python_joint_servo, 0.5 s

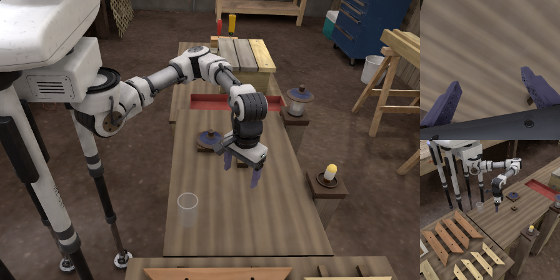R joints -47 96 79 123 -101 -96 60, 624 -102 131, 1 0 -100, -69 73 0, 85. Torso joints 602. Base. Camera 481 -674 720, 7 77 -63, 100 -5 5
arm.servo_j([-0.823, 1.684, 1.371, 2.142, -1.769, -1.674, 1.045])
arm.gripper.move(0.085)
torso.move(0.602)
base.move(0.000, 0.000, 0.000)

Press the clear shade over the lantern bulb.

arm.servo_j([-0.733, 1.718, 1.336, 2.427, -1.845, -1.609, 0.671])
